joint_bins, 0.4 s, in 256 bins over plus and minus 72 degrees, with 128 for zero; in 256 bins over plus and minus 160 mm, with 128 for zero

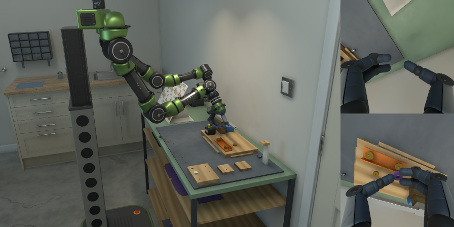R joints -10 21 89 -38 -95 -116, 612 -193 130, 0 -1 -100, -47 89 -1, 8, tips 0 -14 129, 12 12 131, -12 11 131. L joints -2 40 61 -28 -79 -125, 736 245 146, -3 -7 -100, 61 79 -7, 24, tips 0 22 130, 12 -20 131, -12 -20 130. Torso joints 705. Base. Camera -47 -1613 778, 24 91 -34, 96 -27 -3

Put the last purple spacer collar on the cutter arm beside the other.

118 146 111 131 132 121 9 128 128 128 128 128 128 128 128 128 128 128 128 128 128 128 50 128 128 128 128 128 128 128 128 128 128 128 128 128
